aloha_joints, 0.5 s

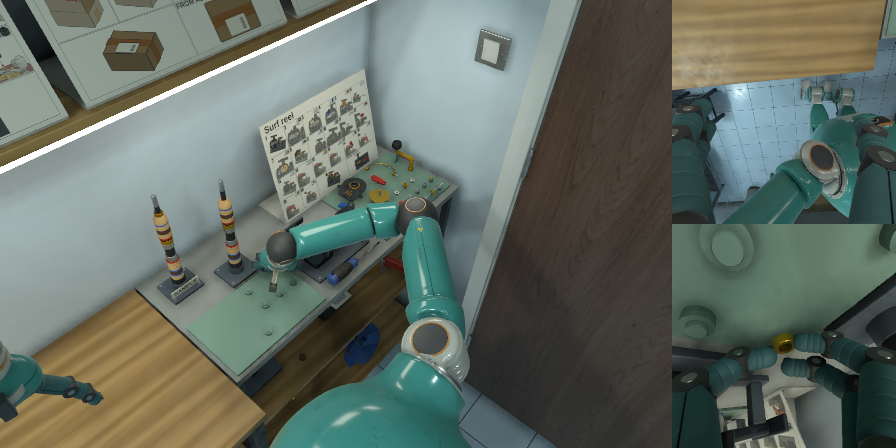R joints 108 70 -81 109 59 -79 24, 613 -240 16, 49 -20 -85, 64 74 19, 7, tips 0 -14 129, 12 16 131, -12 4 129. L joints 54 141 15 97 -32 115 -57, 293 328 396, 0 0 -100, 0 -100 0, 126, tips 0 75 145, 12 -74 147, -12 -74 147. Torso joints 353. Base. Camera -176 228 1058, 55 -46 -70, -64 -77 1
[0.940, 2.459, 0.255, 1.699, -0.557, 2.014, -1.002, 1.00, 0.000, 0.075, 0.145, 0.012, -0.074, 0.147, -0.012, -0.074, 0.147, 1.878, 1.216, -1.409, 1.899, 1.023, -1.375, 0.412, 0.06, 0.000, -0.014, 0.129, 0.012, 0.016, 0.131, -0.012, 0.004, 0.129, 0.353, 0.000, 0.000, 0.000]

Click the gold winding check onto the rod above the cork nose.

[0.940, 2.459, 0.255, 1.699, -0.557, 2.014, -1.002, 1.00, 0.000, 0.075, 0.145, 0.012, -0.074, 0.147, -0.012, -0.074, 0.147, 1.970, 1.259, -1.334, 1.904, 1.141, -1.450, 0.301, 0.00, 0.000, -0.012, 0.128, 0.012, 0.011, 0.130, -0.012, 0.005, 0.129, 0.354, 0.000, 0.000, 0.000]
